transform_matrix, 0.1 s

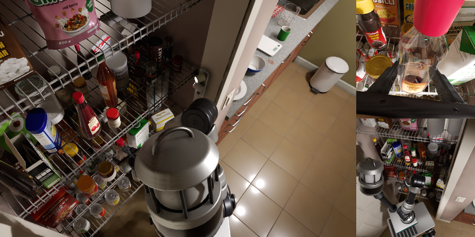R 299 397 142, 51 49 -71, 69 -72 -1, 76. Camera -187 204 1248, 54 -7 -84, 0 -100 8
matrix: 0.515 0.691 0.507 0.299 0.487 -0.722 0.490 0.397 0.705 -0.005 -0.709 0.142; gripper: 0.076

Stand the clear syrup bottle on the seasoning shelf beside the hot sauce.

matrix: 0.592 0.559 0.581 0.259 0.398 -0.829 0.393 0.381 0.701 -0.001 -0.713 0.169; gripper: 0.071
